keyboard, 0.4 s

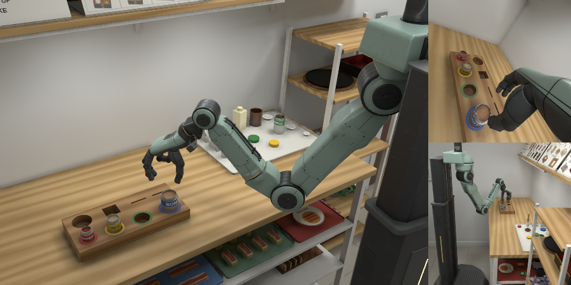R -141 775 1103, -2 100 1, -96 -2 27, 63, tips 19 15 149, 31 97 150, 8 97 150, -13 48 80. Base. Camera 928, 1 51 86, 100 -2 0

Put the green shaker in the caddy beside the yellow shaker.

> d66 w65 e6
